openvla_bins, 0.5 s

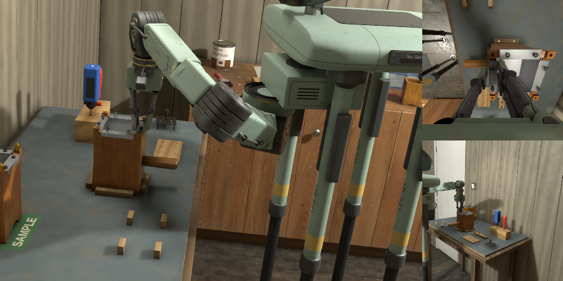R -174 -48 1615, -10 91 40, -99 -11 0, 20. Base. Camera 816, 10 -91 -39

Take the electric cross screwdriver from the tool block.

107 84 156 131 128 128 132 128 128 128
